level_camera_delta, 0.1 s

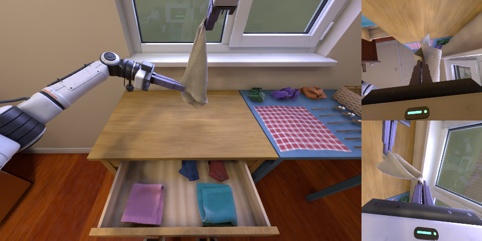R 87 61 476, 0 67 74, 0 -74 67, 3. L 1 258 447, 94 34 0, 0 0 100, 4. Base. Head 0 45. Camera 1289, 0 71 71, 100 0 0

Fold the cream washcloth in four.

R500500500500500500499 L500500500500500500502 B500500500
